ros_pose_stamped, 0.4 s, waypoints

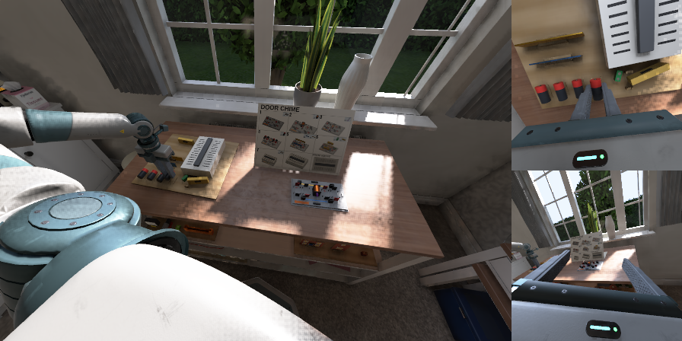R 279 -444 315, 77 63 -7, 57 -73 -38, 128. L 348 621 54, 0 0 -100, 29 -96 0, 25. Base. Head 30 50. Camera 118 39 653, 56 32 -76, 49 -87 0
right_pose: {position: {x: 0.2791, y: -0.4437, z: 0.3149}, orientation: {x: -0.724, y: -0.108, z: -0.584, w: 0.351}}
right_gripper: {position: 0.1280}
left_pose: {position: {x: 0.3480, y: 0.6206, z: 0.0544}, orientation: {x: -0.989, y: -0.145, z: -0.001, w: 0.001}}
left_gripper: {position: 0.0245}
base: {forward: 0.0000, left: 0.0000, turn_left: 0.000}
head: {pan: 0.516, tilt: 0.865}

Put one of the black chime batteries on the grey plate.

right_pose: {position: {x: 0.2791, y: -0.4439, z: 0.3149}, orientation: {x: -0.724, y: -0.107, z: -0.584, w: 0.351}}
left_pose: {position: {x: 0.3476, y: 0.6205, z: 0.0730}, orientation: {x: -0.989, y: -0.145, z: 0.000, w: 0.000}}
left_gripper: {position: 0.0006}
head: {pan: 0.514, tilt: 0.865}
